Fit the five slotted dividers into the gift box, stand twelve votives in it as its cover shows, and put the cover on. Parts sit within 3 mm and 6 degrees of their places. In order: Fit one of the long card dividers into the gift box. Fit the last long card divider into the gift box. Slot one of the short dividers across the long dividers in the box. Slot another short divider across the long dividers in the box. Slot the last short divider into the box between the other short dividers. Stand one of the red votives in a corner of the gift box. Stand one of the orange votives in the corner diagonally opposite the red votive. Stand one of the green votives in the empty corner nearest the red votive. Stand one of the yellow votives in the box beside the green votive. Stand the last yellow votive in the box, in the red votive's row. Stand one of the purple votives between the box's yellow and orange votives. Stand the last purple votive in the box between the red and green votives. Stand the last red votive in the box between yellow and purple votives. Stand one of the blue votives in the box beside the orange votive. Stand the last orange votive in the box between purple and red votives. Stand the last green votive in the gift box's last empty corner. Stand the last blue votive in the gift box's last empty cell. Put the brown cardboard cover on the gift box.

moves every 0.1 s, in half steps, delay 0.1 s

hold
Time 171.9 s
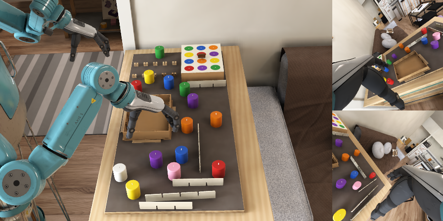C538 R477675454500600500597500523096t515488623i524605624m506606625e410662401 L421677555500600500403500477096t515512623i523394624m506394625e359669596

hold
Li501500500
Li502500500m501500500
Li502500500m502500500
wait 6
Ri501500500
Ri502500500m501500500
Rm502500500
Rm502500500
hold
Ri501500500
hold
hold
B502504496
B507514486
B515527473
B522539462
B527547454
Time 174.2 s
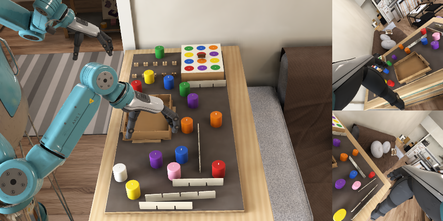C538 R477675454500600500598500518096t515488623i524605624m506606625e406662408 L426676558500600500402500482096t515512623i523394624m506394625e370669606

B529550450
B528548451
B524542457
B519534466
B512522478
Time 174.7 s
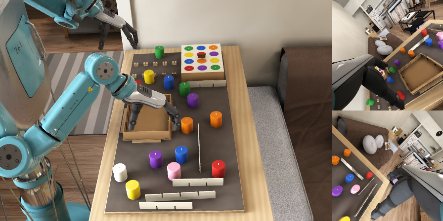C538 R478675459500600500600500500096t515488623i524605624m506606625e400662424 L447677570500600500400500500096t515512623i523394624m506394625e398669626

B505509491
hold
hold
hold
hold
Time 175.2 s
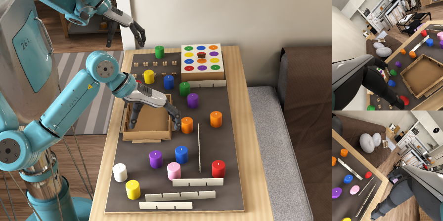C538 R478675459500600500600500497096t515488623i524605624m506606625e400662426 L450677571500600500400500503096t515512623i523394624m506394625e401669627

hold
hold
hold
R503500500500490500500t500505501i500491501m500494500 L507500502500498500500t500495501i501509501m500506500
R507500502500480500500t500510501i500486501m500489500 L514500504t500489501i501514501m500511500
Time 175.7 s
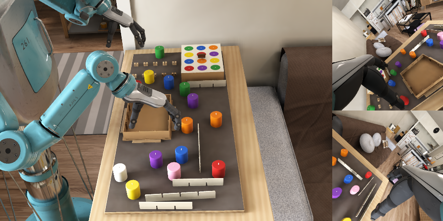C538 R478675459500600500600500498096t515488623i524605624m506606625e400662426 L450677571500600500400500502096t515512623i523395624m506394625e401669627

R510500502500470500500t500512501i500486500m500488500 L521498506500496500500t500488501i500514500m500512500
R511500504500464500500t500513500i500489500m500488500 L525498508500494500500t500487500i500511500m500512500
R513498503500462500500t500512500i500488500m500488500 L530498508500492500500t500488500i500512500m500512500
R513498503500462500500t500512500i500487500m500488500 L536500509500492500500t500488500i500513500m500512500
R513500503502460499500t500513500i500488500m500488500 L539498509500492500500t500488500i500512500m500512500
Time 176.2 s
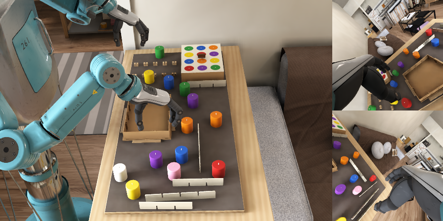C538 R481675460500600500596500528063t515507624i524583625m506587625e401659424 L456676573500600500400500497063t515493624i524417625m506413625e404668626

R511500504502460499500t500511500i500488500m500488500 L540498511500490500500t500489500i500510500m500512500
R511500504500462500500t500510500i500495500m500488500 L541498512500490500500t500490500i500505500m500511500
R514500504500462500500t500509500i500495500m500490500 L541498512502490499500t500492500i500504500m500505500
R514500504500460500500t500508500i500496500m500495500 L541498512500490497500t500497500m500504500
R511500504500460500500t500503500m500497500 L540500511499490498500t500501500i500501500m500501500
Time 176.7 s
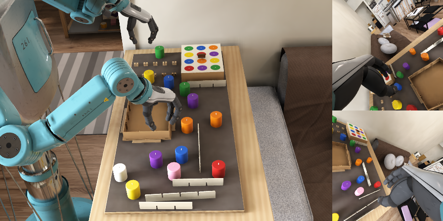C538 R484675461500600500580500560032t515523625i524570625m506569625e405655424 L467676576500600500401500488035t515478625i524429625m506428625e408666624

R511500504500460500500i500499500 L540498511500490500500t500497499i500503499m500504499
R511500504500462500500t500504499i500497499m500496499 L540498511500492500500t500498500i499500500m501500500
R513500503500462500500t500502500i499500500m500499500 L537498511500492500500t500496500i500501500m500501500
R513502503500460500500t500501500i500501500 L533498509500492500500t500500501i500499500m500499500
R513500503500460500500i500501500 L528498508502494499500t500501500
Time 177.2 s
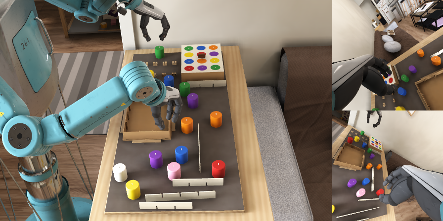C538 R487675462500600500554500584024t515527624i523567625m506566625e413651428 L477676579499600500402499480030t515475624i523431625m506430625e413664622

R511500504500462500500 L524500506502494499500i500499500
R508498504500470500500 L517500504
R505500503500480500500 L513498503499498498500
R503500500499490498500
R501500502499496498500
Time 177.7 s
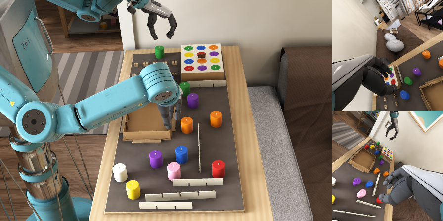C538 R490675463500600500529500596025t515526624i524567625m506567625e419646432 L483675581500600500403500477032t515477624i524430625m506430625e414663621

R500498500
hold
hold
hold
R502504499 L500504500
R502514499e503514503 L500514500e501516494
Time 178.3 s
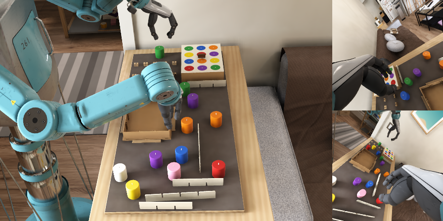C538 R490675463500600500528500596025t515526624i524567625m506567625e419646432 L482675581500600500403500477032t515477624i524430625m506430625e414663621

R500526500e503532503 L500526500e499534490
R500540500e503546503 L500538500e501548489
R500548500e501550502 L501546502e498554488
R500554500e501552502 L500554500e495558488
R500548500e503548500 L500550500501500502500e499554490
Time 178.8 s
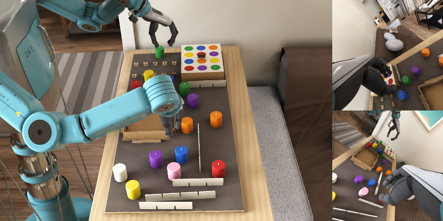C538 R490686463500600500528500596025t515526624i524567625m506567625e419657433 L483686581500600500403500477032t515477624i524430625m506430625e413676618

R500544500501500502500e504546499 L500544500e504550492
R500542500e503546497 L501540502e502550493
R500542500e503546497 L500542500e502550493
R500542500e503548497 L499544498e501550494
R500540500e503546497 L500540500e503548495
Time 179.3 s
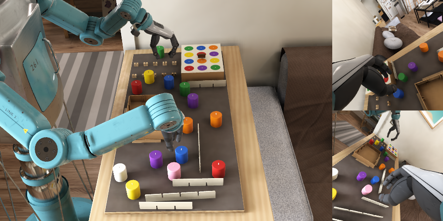C538 R490698463500600501528500596025t515526624i524567625m506567625e420670433 L482698581499600500403500477032t515477624i524430625m506430625e413689616

R500540500e503546497 L500538500e503548495
R500538500e503546497 L500538500e503548495
R500542500e502546496 L500542500e502550493
R500542500e503546495 L500542500e502550493
R500540500e503546495 L500540500e504550492
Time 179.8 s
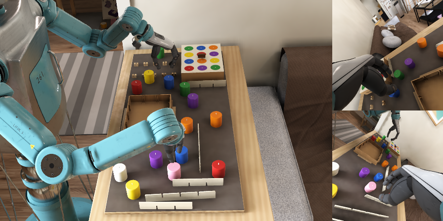C538 R490709463500600500528500596025t515526624i524567625m506567625e420683431 L482709581500600500403500477032t515477624i524430625m506430625e414702615

R500538500e503548495 L500540500e505552491
R500534500e505548493 L500534500e507552489
R500524500e505540493 L500522500e510544487
R500508500499500498500e503520497 L500508500e505524488
L500500500499500498500e499508493
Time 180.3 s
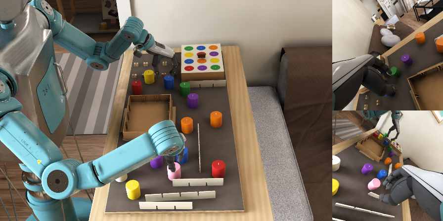C538 R490716463500600500528500596025t515526624i524567625m506567625e421693430 L483716581499600500403500477032t515477624i524430625m506430625e416713611

hold
hold
hold
R500502500 Le505494512
Le510476541
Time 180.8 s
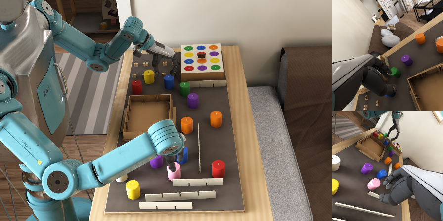C538 R490716463500600500528500596025t515526624i524567625m506567625e421693430 L482716581500600500403500477032t515477624i524430625m506430625e416713612

L500500500e517456564
Le519444570
Le519440567
Le519436560
Le518432553
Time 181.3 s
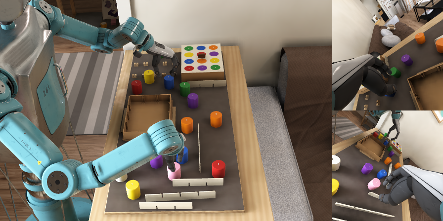C538 R490716463500600500528500596025t515526624i524567625m506567625e421693430 L483716581500600500403500477032t515477624i524430625m506430625e421699629

Le517430546
Le516430538
Le515430534
Le515428527
Le512430524
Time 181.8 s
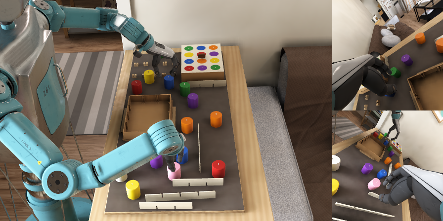C538 R490716463500600500528500596025t515526624i524567625m506567625e421693430 L482716581500600500403500477032t515477624i524430625m506430625e425681639

Le513430515
Le512432511
Le511432507
Le511432501
Le510434497
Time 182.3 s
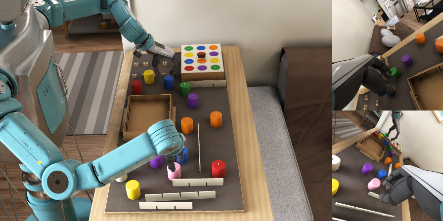C538 R490716463500600500528500596025t515526624i524567625m506567625e421693430 L482716580500600500403500477032t515477624i524430625m506430625e428662642

Le507440496
hold
hold
L500502500
hold
hold
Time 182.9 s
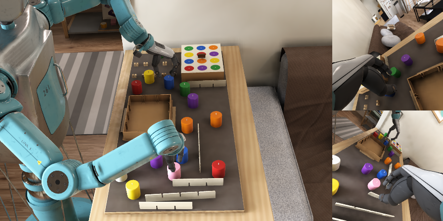C538 R490716463500600500528500596025t515526624i524567625m506567625e421693430 L482716581500600500403500477032t515477624i524430625m506430625e429655641

Re498490488
Re494474471
Re492464462
Re493460464
Re496458467
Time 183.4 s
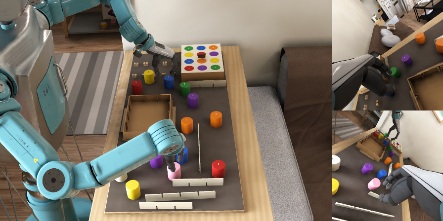C538 R490716463500600500528500596025t515526624i524567625m506567625e420686424 L482716581500600500403500477032t515477624i524430625m506430625e429655641

Re496458470
Re497458474
Re498456478
Re500456482
Re500458484 L500500500
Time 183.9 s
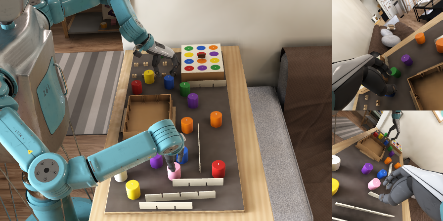C538 R490716463500600500528500596025t515526624i524567625m506567625e419675417 L482716581500600500403500477032t515477624i524430625m506430625e429655641

Re498458486
Re502458490
Re501458492
Re503460495
hold
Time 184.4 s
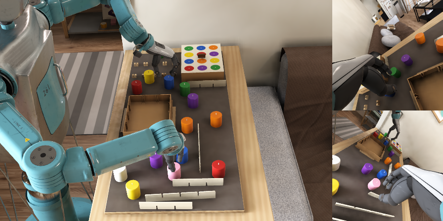C538 R490716463500600500528500596025t515526624i524567625m506567625e420664414 L482716581500600500403500477032t515477624i524430625m506430625e429655641

hold
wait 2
R498498501 L500498500
Re502500496 Le503502500
R500498500e502508493 Le504510502
Re502516493 Le504516505
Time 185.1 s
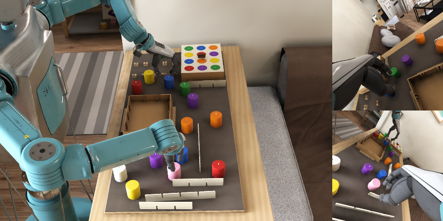C538 R490716463500600500528500596025t515526624i524567625m506567625e420664414 L482716581500600500403500477032t515477624i524430625m506430625e429656642

Re502520493 L501496502e504518505
Re504522492 Le505522503
Re504526492 Le507524505
Re504526492 Le508524504
Re505526493 Le508526504
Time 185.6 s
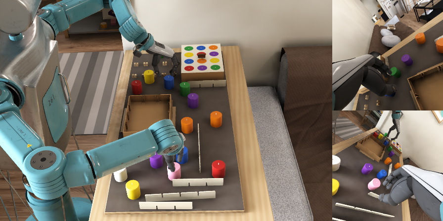C538 R490716463500600500528500596025t515526624i524567625m506567625e421670411 L483715581500600500403500477032t515477624i524430625m506430625e430662643

Re505526493 Le510526502
Re505526493 L500500500e508522501
R500502500e506524495 L500502500e508520501
Re505520496 Le506516501
Re503516497 Le506514501
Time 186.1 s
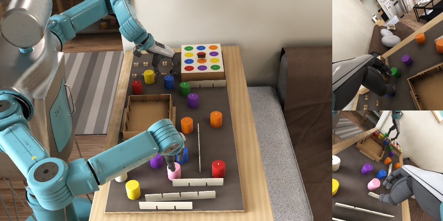C538 R490716463500600500528500596025t515526624i524567625m506567625e422676410 L482716581500600500403500477032t515477624i524430625m506430625e432668644

R500502500 L500502500
Re503506500 Le504506499
hold
hold
hold
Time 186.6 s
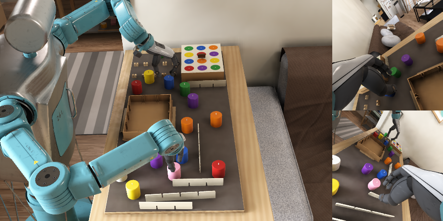C538 R490716463500600500528500596025t515526624i524567625m506567625e422678410 L483716581500600500403500477032t515477624i524430625m506430625e432669644

R500500500
L500500500
R513504494501496502500 L503490503500492500500
R528508484501492502500 L508476509500482500500
R549514475500488500500 L520472525500474500500
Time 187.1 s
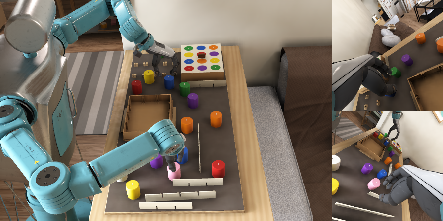C538 R492716462500600500526500596025t515526624i524567625m506567625e425678411 L483714581500600500404500473032t515477624i524430625m506430625e433668643

R567516468499484498500 L532474541501466502500
R573524465500482500500 L539482550501462502500
R566532466500482500500 L541492552500460500500
R545536476500484500500 L542498554502460499500
R524536488497488500500 L542500554502462499500
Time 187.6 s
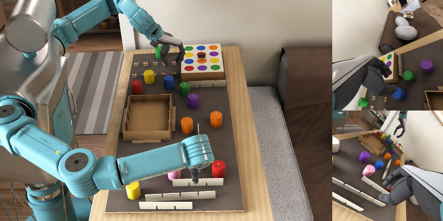C538 R508722454499600501512499599025t515526624i524567625m506567625e440680428 L492709593500600500417500444032t515477624i524430625m506430625e434667642

R509526495 L542502554500462500500
L542504554500460500500e509498490
L542504554502460499500e513496484
L542502554502462499500e513500484
L540504555502462499500e516504482
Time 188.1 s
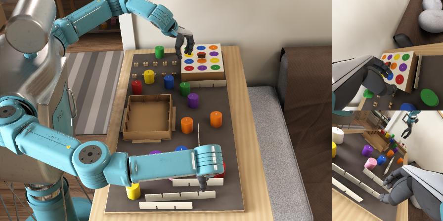C538 R510726453500600500508500600025t515526624i524567625m506567625e442681431 L503710607500600500443500418032t515477624i524430625m506430625e438667638

L540508555502460499500e519504476
L544510552502462499500
R500500500 L541512552500462500500
L538520552500462500500
L537526547502462499500
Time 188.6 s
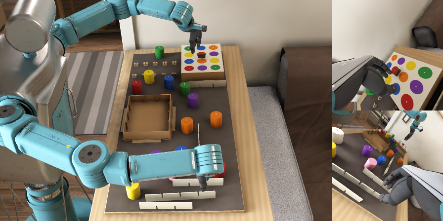C538 R509726453500600500508500600025t515526624i524567625m506567625e442681431 L514712621499600499475499403032t515477624i524430625m506430625e444669630

L528530537502468499500
L517530520502476499500
L506522508502486499500
hold
hold
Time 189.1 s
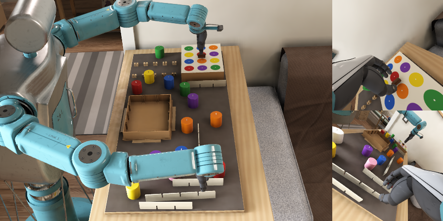C538 R510726453500600500508500600025t515526624i524567625m506567625e442681431 L519719628499600500497500400032t515477624i524430625m506430625e448672623

hold
R500532500t500501500m500499500 L501518502t500499500
R500560500t500505500i500496500m500495500 L503536500t500495500i500504500m500504500
R500560500 L503536500
R501538502t500505500m500495500 L502524499t500495500i500504500m500504500
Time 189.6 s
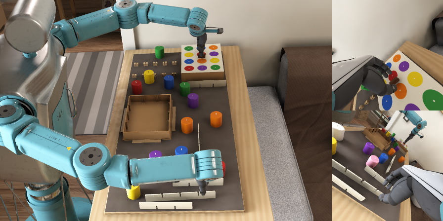C538 R510734453499600500508500600021t515529624i524565625m506564625e442686431 L519724628500600500497500400028t515474624i524432625m506432625e448675624

R500518500t500504500i500496500m500495500 L500510500499500498500t500496500i500504500m500504500
Rt500504500i500496500m500495500 Lt500496500i500504500m500504500
Rt500504500i500496500m500495500 Lt500496500i500504500m500504500
Rt500504500i500496500m500495500 Lt500496500i500504500m500504500
Rt500504500i500496500m500495500 Lt499496500i500504500m500504500
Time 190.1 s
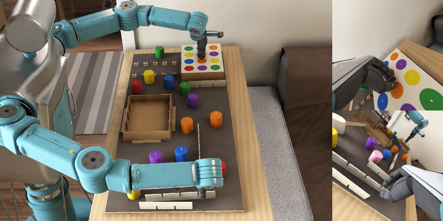C538 R510738453500600500508500600008t515535624i524559625m506557626e442687431 L519726628500600500497500400015t516468624i524438625m506438625e448676624

Rt500504500i500496500m500495500 Lt499496500i500504500m500504500
Rt500505500i500496500 Lt500496500i500504500m500504500
Rt499500500i500496500m500500499 Lt500496500i500505500m500504500
Ri500495500 Lt500499500i500501500m501500500
Rt500506498i500500499m500496498 Lt501495498i499501499m500501499
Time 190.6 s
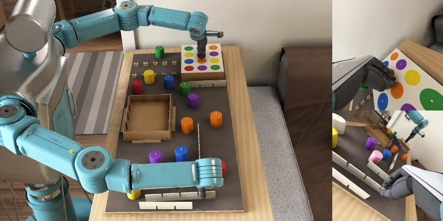C538 R510738453500600500508500600001t515537625i524553625m506554626e442687431 L519725628500600500497500400007t515465625i524443626m506442626e448676624

Rt501510497i499499499m500494498 Lt501490496i499503498m500503498
Rt501514496i499498498m500493497 Lt501489496i499504498m499504498
Rt501512496i499495498 L498496501
L498492501i499505498m500505498
L498490507
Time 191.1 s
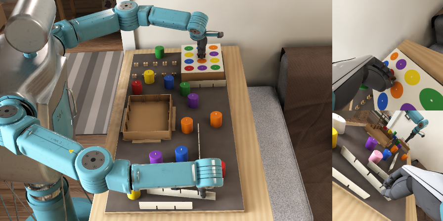C538 R510738453500600500508500600000t516540624i524554625m507552625e442687431 L519725628500600500497500400006t515463624i523442625m506442625e448676624

L499492514i499505499
L498494525
L496496529
L496498529e493492514
L496502527
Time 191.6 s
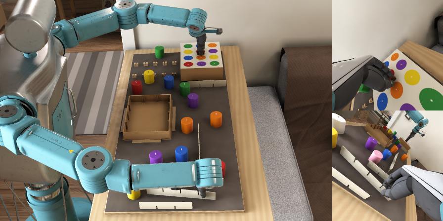C538 R510738453500600500508500600000t516540624i524554625m507552625e442687431 L518724633500600500497500400006t515463624i523442625m507442625e446675627

L498504520
L498508510
L498506504
L498504501
hold
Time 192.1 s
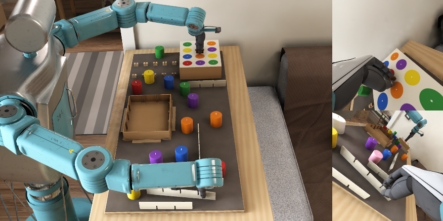C538 R510738453500600500508500600000t516540624i524554625m507552625e442687431 L518725637500600500497500400006t515463624i523442625m507442625e445675629

hold
hold
R500482500 L500500500t500495499i500502499m500502499
R500462500 Lt499500500i500501500m500501500
R500438500e501464494 L500502500t500501500i500499500m500499500
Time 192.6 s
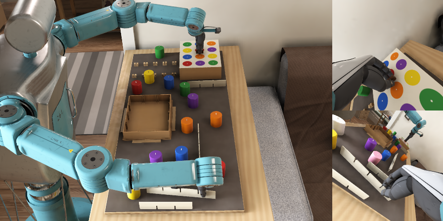C538 R510734453500600500508500600000t516540624i524554625m507552625e442685431 L518726637500600500497500400007t515464624i524442625m507442625e445675629

R500424503502502499500e498458491 L500498500t500501500i500498500m500498500
R490424516502512499500 L500480500t500502500i500497500m500497500
R477438535500524500500 L500460497t500502500i500497500m500497500
R464458551500532500500 L498454486500508500500t500508500i500492500m500492500
R456476563503536500500 L497458469500520500500t500510500i500490500m500491500
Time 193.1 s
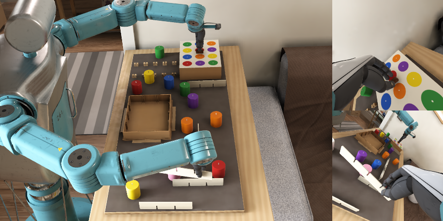C538 R506717459500600500523500597000t516540624i524554625m507552625e435678421 L518719636500600500495500400016t515468624i524438625m507437625e445672629

R452486571503536500500 L495468444500530500500i500492500
R452490571503536500500e462486464 L494474424500536500500
R452494571502534499500 L492484413500538500500e498486501
R451496572504534499500 L493490410500540500500e500486497
R451498572504536499500 L493494410500540500500e504488492
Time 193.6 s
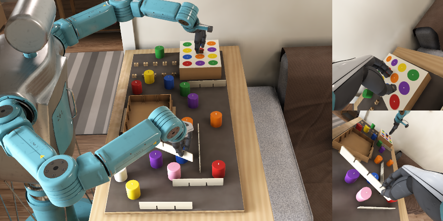C538 R493715478502600501553498585000t516540624i524554625m507552625e425675412 L516713616501600500464501407031t515476624i524430625m507430625e444668630

R452498571503536500500 L491496408498540501500
R452498571502536499500 L493498407498540501500
R452500571503536500500 L494500409498540501500
R454500570503536500500 L493500410500538500500
R455500571500536500500 L491500408500538500500
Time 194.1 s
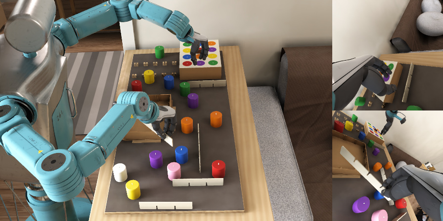C538 R480715496503600502577497563000t516540624i524554625m507552625e428670415 L514712592500600500433500426031t515476624i524430625m507430625e446668626

R455500571500536500500 L493500410498540501500e512494474
R454500570502536499500 L493502410498540501500e513492471
R454502570502536499500 L493502410500540500500e514496467
R454504570502536499500 L491502408500540500500e513500469
R454506570502536499500 L493504410499538498500e515504464
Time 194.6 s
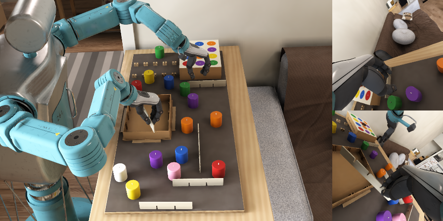C538 R468715515505600500593495535000t516540624i524554625m507552625e441665432 L512713568500600501411500455031t515476624i524430625m507430625e449667618

R454512570500536500500 L493508410497538500500e515504462
R457522564500536500500t502511496m499495498 L494514411498540501500
R464532556499532498500 L495522419500538500500
R478538536500522500500e519512576 L496528439499530498500
R490538516500512500500e509514539 L496530464499522498500
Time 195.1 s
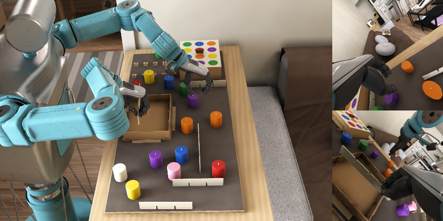C538 R458721530506600498600494508000t516540624i524554625m507552626e450665459 L511717546500600500401500487031t515476624i524430625m507430625e453670609

R497524503 L497520484500512500500
R500510500
R500502500
L501500502
hold
R501506502499500498500
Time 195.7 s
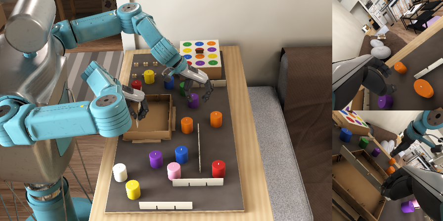C538 R458725530506600498600494506000t516540624i524554625m507552626e451666460 L511720544500600500400500492031t515476624i524430625m507430625e453671609

R501512502496502498500
R501518502
R501518502497500500500
R500514503
R500508503
